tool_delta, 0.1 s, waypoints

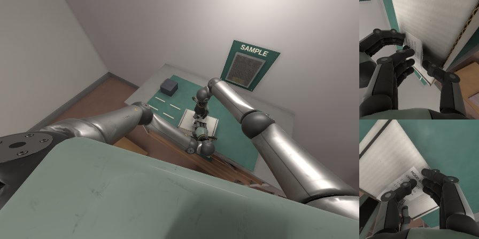R 142 721 447, 6 100 5, 82 -8 57, 11, tips 0 -14 144, 23 14 147, 0 14 146, -23 14 147. L 117 712 358, -6 60 80, -30 75 -59, 15, tips 0 15 141, 23 -18 147, 0 -17 147, -23 -18 147. Base. Head 16 60. Camera 826, 0 86 50, 100 0 0

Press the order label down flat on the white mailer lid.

R500497510499500500519t500481506i500500500m500500500r500499501 L497507492500500500498t500498499i500500500r500500500 B500501500
